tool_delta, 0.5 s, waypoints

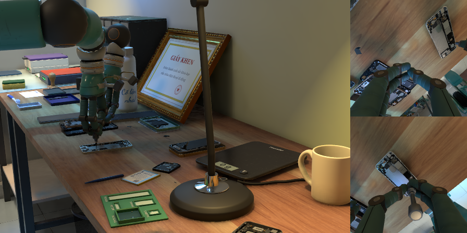R -209 332 1197, 1 100 0, -32 0 -95, 3, tips 0 -9 145, 12 9 146, -12 13 145. L -214 337 1347, -20 95 -23, -33 -29 -90, 0, tips 0 6 145, 12 -4 146, -12 -3 146. Base. Camera 391, -1 25 97, 100 2 0

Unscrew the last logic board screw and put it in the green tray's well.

R500500502500500501497t500521489i500489495m500478490 L500500500t500498499i500502499m500502500 B500500500
